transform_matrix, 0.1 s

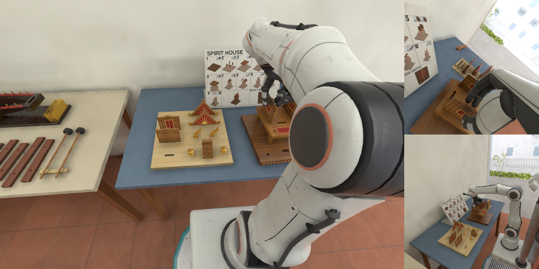R 535 -182 172, -1 0 -100, 9 -100 0, 29, tips 21 41 177, 33 92 178, 9 92 177, -14 57 94, -30 55 84. Base. Head -4 51. Camera 17 151 615, 63 -4 -78, -7 -100 0
matrix: 0.996 0.089 -0.011 0.535 0.089 -0.996 -0.003 -0.182 -0.011 0.002 -1.000 0.172; gripper: 0.029; thumb: 0.021 0.041 0.177; index: 0.033 0.092 0.178; middle: 0.009 0.092 0.177; ring: -0.014 0.057 0.094; little: -0.030 0.055 0.084
base: 0.000 0.000 0.000
head: -0.069 0.889

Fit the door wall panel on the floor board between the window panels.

matrix: 0.993 0.116 -0.011 0.535 0.116 -0.993 -0.003 -0.176 -0.012 0.002 -1.000 0.202; gripper: 0.036; thumb: 0.021 0.038 0.176; index: 0.033 0.095 0.178; middle: 0.009 0.095 0.177
